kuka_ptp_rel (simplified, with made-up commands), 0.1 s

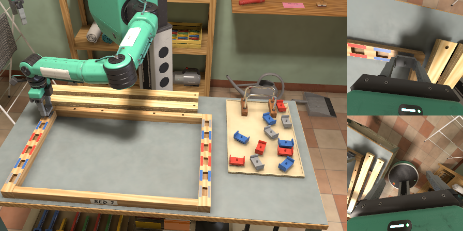R joints 115 36 -89 110 -66 97 -104, 487 -121 321, 0 0 -100, 0 -100 0, 110. L joints 91 47 -99 106 -92 81 18, 565 221 70, 0 -1 -100, -67 -74 1, 53. Torso joints 594. Base. Camera 825 1452 1012, -45 -61 -65, -80 60 0

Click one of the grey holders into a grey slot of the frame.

L: PTP_REL {A1 -0.32, A2 0.02, A3 -0.12, A4 -0.02, A5 -0.31, A6 -0.28, A7 0.01}
L: GRIP(43.4)
